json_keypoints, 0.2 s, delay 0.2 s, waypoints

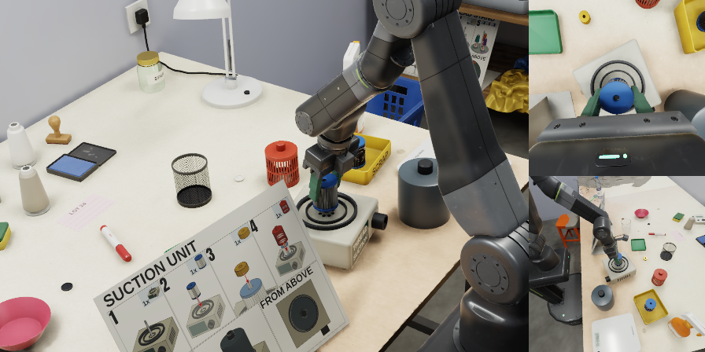R 518 -128 136, 24 -3 -97, -13 -99 0, 51. Camera -373 1040 1157, 56 -62 -56, -78 -63 -8
{"arm": {"points": [489.6, -124.4, 252.2, 523.0, -92.6, 135.8, 513.5, -162.9, 135.5]}}

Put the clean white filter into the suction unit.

{"arm": {"points": [488.4, -123.8, 232.5, 521.4, -96.9, 116.2, 513.2, -157.5, 115.9]}}
